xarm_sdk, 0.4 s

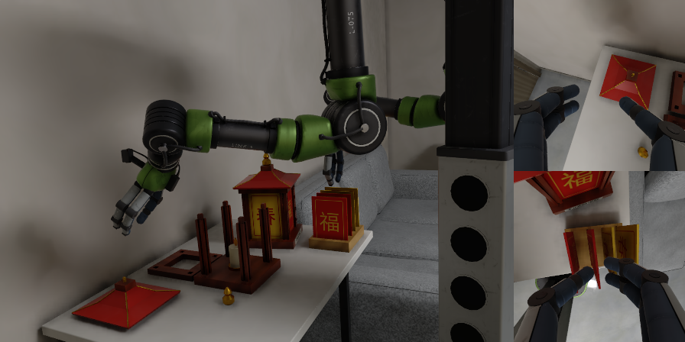R 398 -117 1003, 14 -11 -98, 36 -92 15, 13, tips 0 -16 145, 12 14 146, -12 14 146. L 371 523 1047, 42 38 -82, 56 -82 -9, 51, tips 0 35 146, 12 -34 146, -12 -34 147. Base. Camera -460 856 1299, 77 -61 -19, -64 -77 -8
right.set_servo_cartesian([398.3, -116.6, 1003.3, 171.1, -4.8, 22.0])
right.set_gripper_position(88)
right.move_thumb(0.0, -15.8, 145.3)
right.move_index(11.5, 14.3, 146.4)
right.move_middle(-11.5, 14.3, 146.4)
left.set_servo_cartesian([371.5, 522.5, 1047.4, -173.4, -34.4, 30.6])
left.set_gripper_position(346)
left.move_thumb(0.0, 34.8, 145.5)
left.move_index(11.5, -33.6, 146.4)
left.move_middle(-11.5, -33.6, 146.7)
base.move(0.0, 0.0, 0.0)

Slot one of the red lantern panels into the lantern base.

right.set_servo_cartesian([399.2, -117.2, 987.8, 171.1, -4.9, 22.0])
right.set_gripper_position(89)
right.move_thumb(0.0, -15.7, 145.0)
right.move_index(11.5, 14.7, 146.6)
right.move_middle(-11.5, 14.7, 146.6)
left.set_servo_cartesian([371.6, 522.7, 1047.4, -173.3, -34.5, 30.6])
left.set_gripper_position(350)
left.move_thumb(0.0, 35.0, 145.6)
left.move_index(11.5, -33.9, 147.1)
left.move_middle(-11.5, -34.4, 146.6)
base.move(0.1, 0.0, 0.0)
